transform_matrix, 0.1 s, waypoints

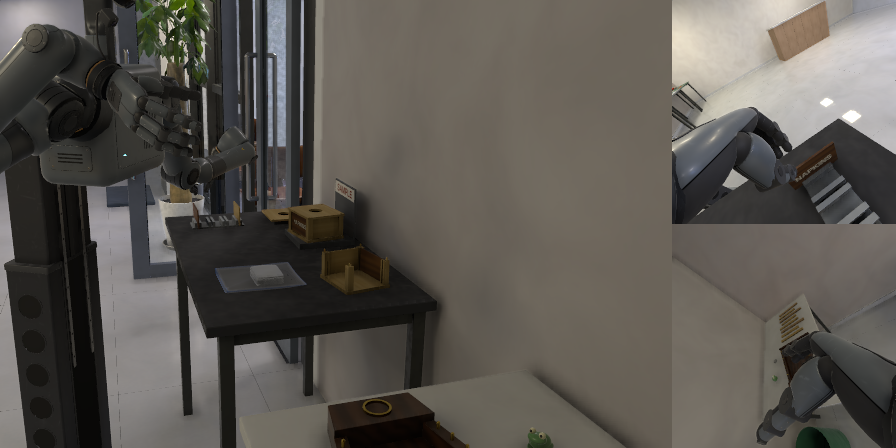R 409 -372 1351, 86 44 -27, 31 -86 -40, 96, tips 17 -13 122, 29 106 123, 6 107 125, -18 107 121. L -36 753 966, -14 19 -97, 93 37 -6, 19, tips 17 -29 123, 25 -65 125, 6 -65 124, -14 -65 121. Base. Camera 818 -1359 1460, -17 95 -26, 98 18 2
right matrix: 0.405 0.315 0.858 0.409 -0.260 -0.860 0.438 -0.372 0.876 -0.401 -0.267 1.351; gripper: 0.096; thumb: 0.017 -0.013 0.122; index: 0.029 0.106 0.123; middle: 0.006 0.107 0.125; ring: -0.018 0.107 0.121
left matrix: -0.350 0.926 -0.139 -0.036 0.908 0.372 0.195 0.753 0.232 -0.058 -0.971 0.966; gripper: 0.019; thumb: 0.017 -0.029 0.123; index: 0.025 -0.065 0.125; middle: 0.006 -0.065 0.124; ring: -0.014 -0.065 0.121
base: 0.000 0.000 0.000

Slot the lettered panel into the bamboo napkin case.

right matrix: 0.405 0.314 0.859 0.410 -0.260 -0.861 0.438 -0.372 0.876 -0.401 -0.267 1.350
left matrix: -0.418 0.895 -0.155 -0.052 0.875 0.443 0.195 0.763 0.243 -0.055 -0.968 0.957; thumb: 0.017 -0.030 0.123; index: 0.025 -0.064 0.125
